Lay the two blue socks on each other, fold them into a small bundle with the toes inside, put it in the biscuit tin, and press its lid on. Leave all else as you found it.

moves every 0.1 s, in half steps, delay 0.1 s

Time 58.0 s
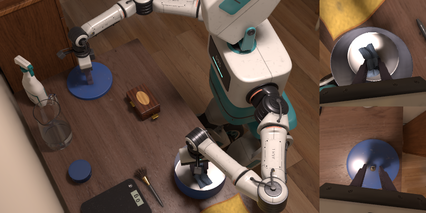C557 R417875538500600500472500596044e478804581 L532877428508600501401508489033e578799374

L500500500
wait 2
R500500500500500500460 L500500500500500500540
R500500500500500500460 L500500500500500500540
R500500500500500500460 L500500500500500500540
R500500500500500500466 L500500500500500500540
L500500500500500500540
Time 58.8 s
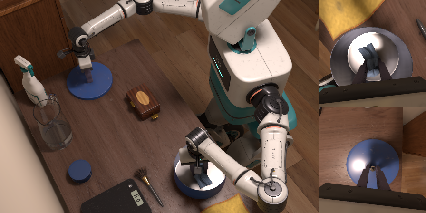C557 R417875538500600500472500596021e478804581 L532877428508600501401508489034e578799374

L500500500500500500534
hold
hold
R502494499 L500494500
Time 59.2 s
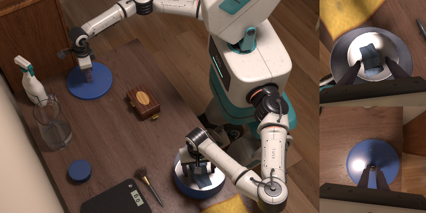C557 R417875538500600500472500596020e478804581 L532878428508600501401508489090e578799374

R505474497 L500474500
R512448492 L500448500
R520418486 L500422500
R530404480 L502404499e506462505
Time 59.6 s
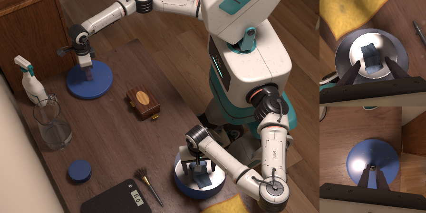C557 R418869537500600500472500596020e478802582 L532871428508600501401508489090e579797374

R549410466500500500500 L502396499
R570430454e509460513 L504400488
R588456441 L509418457
R601478432 L515442434
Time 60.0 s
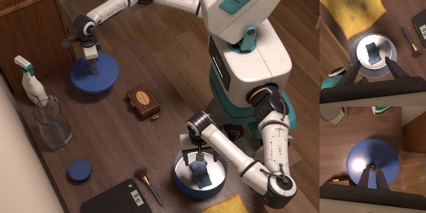C557 R429850530499600500471500596020e480793585 L532849427508600501401508489090e581790375

R606490429 L516472435
R606494429 L513492452
R605494427 L506498477
R605492427
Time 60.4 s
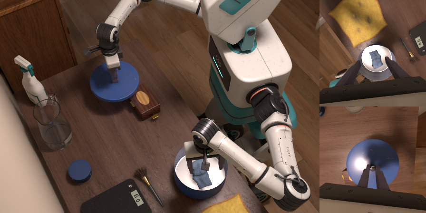C557 R451847515499600500472500596020e480790584 L535841414508600502401508489090e591794374

R607492426
R605492427
R602492429e499478440
R592494436e504474439
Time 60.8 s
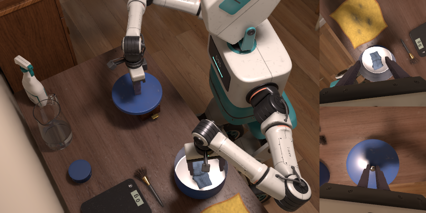C557 R475845499499600500472500596020e479787574 L535841414508600501401508489090e591794374

R570496454e505482451
R546496471e503492466
R520498486e500502486 L500500500
hold
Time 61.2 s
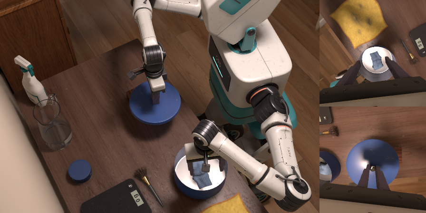C557 R491844489500600500472500596020e480783562 L535841414508600501401508489090e591794374

hold
hold
B500500502
B500500510
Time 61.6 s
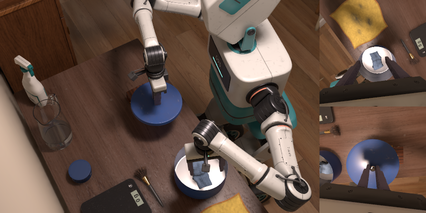C557 R491844488500600500471500596020e480783562 L535841414508600501401508489090e591794374

R500498500 B500500525
R501498497 L502500499 B500500541
R501498497501500502500 B500500553
R502500499 L502500499 B500500562
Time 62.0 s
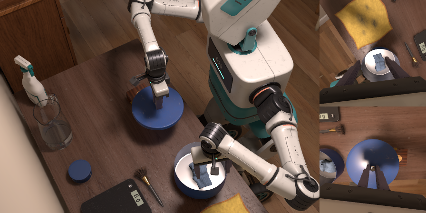C557 R493844481500600500465500594020e477783555 L543841410508600502402508482090e601794375

L502500499500498500500 B500500567
B500500569
B500500566
B500500560
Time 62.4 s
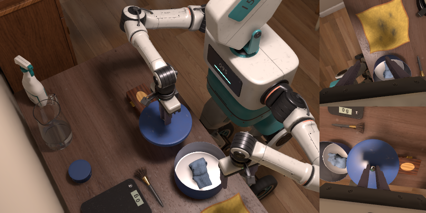C557 R502844464499600500447500585020e471783532 L564842404507600503408508461090e629794381

B500500551
B500500538
L498500501 B500500523
B500500509
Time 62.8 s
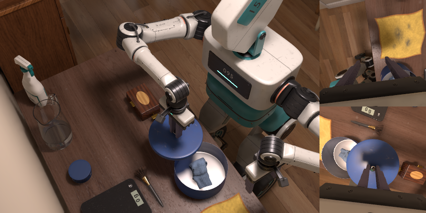C557 R510844451499600500434499575020e469783513 L582842402506600505415508447090e649794390

R498498501 L497500499
hold
L500500500500502500500
R500500500
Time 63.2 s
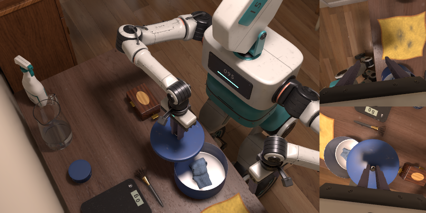C557 R511844450499600500433500574020e469783512 L583842402507600505416508446090e651794391

hold
hold
R502500499
R511500488
R523502474
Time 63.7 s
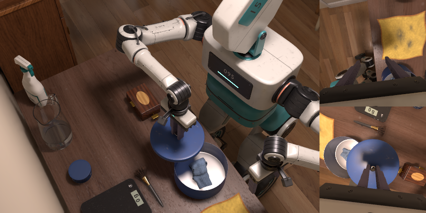C557 R511844450499600500433500574020e469783512 L583842402507600505416508447090e651794391

R539504458
R551506443
R559508435
R561510433
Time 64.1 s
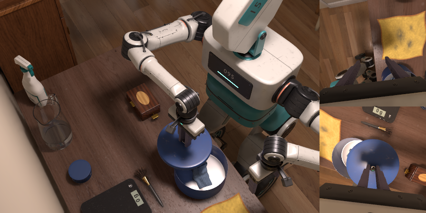C557 R519845441499600501433499574020e476783502 L583842402507600505416508447090e651794391

R554512441
R544516450
R526522470
R509524489
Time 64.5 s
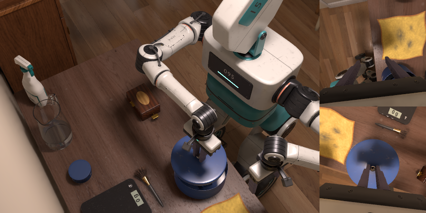C557 R531848428499600501433499574020e488784489 L583842402507600505416508447090e651794391

R502522499
R500520500
R500518500
R498516501
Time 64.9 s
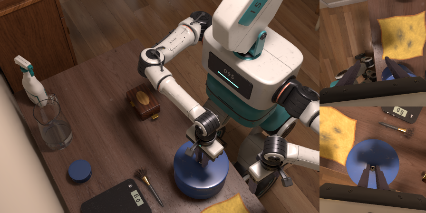C557 R532853427500600500433500574020e489787488 L583842402507600505416508447090e651794391

R498514501
R500514500
R500514500
R500514500
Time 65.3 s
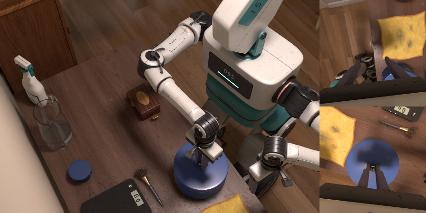C557 R532857427500600500433500574020e488789487 L583842402507600505416508447090e651794391

hold
hold
R498508501
R498506501500500500520
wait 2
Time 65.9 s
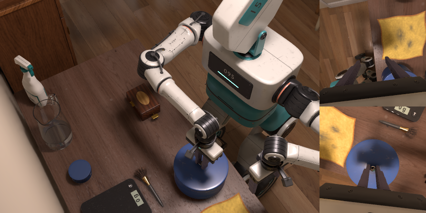C557 R532857427499600500433500574020e488789487 L583842402507600505416508447090e651794391

hold
R500502500
hold
R502498499
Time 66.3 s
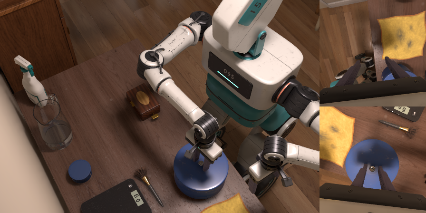C557 R532858427499600500433500574040e488789488 L583842402507600505416508447090e651794391

R500482500
R498460501
R497438502
R491426511
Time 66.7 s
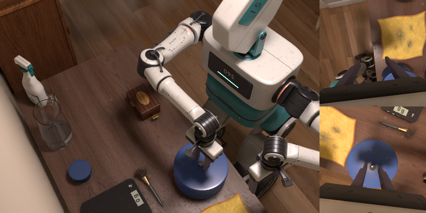C557 R532852427500600500433500574040e488785488 L583842402507600505416508447090e651794391

R474434533
R455448555
R446462566
R449472567
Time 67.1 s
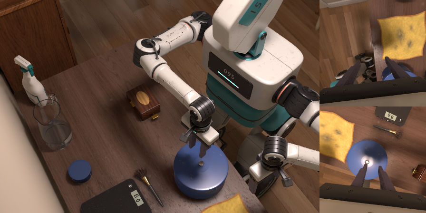C557 R527839434499600499433500574040e483780495 L583842402507600505416508447090e651794391

R459480553
R470486538
R485494520
hold
